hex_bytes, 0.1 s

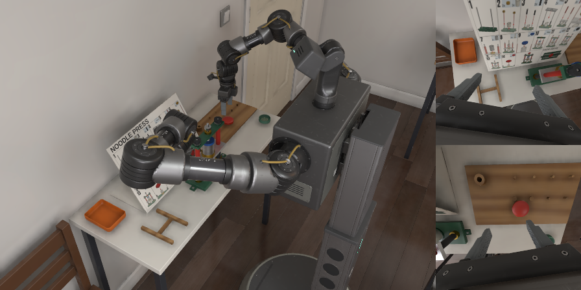R 34 1189 1623, 0 100 0, 34 0 94, 74. L -178 1070 1123, -28 87 40, 82 0 58, 110. Base. Camera 1322, 0 66 75, 100 1 0

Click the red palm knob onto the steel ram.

80D8978CF80080080054380080080080080080000F800800800
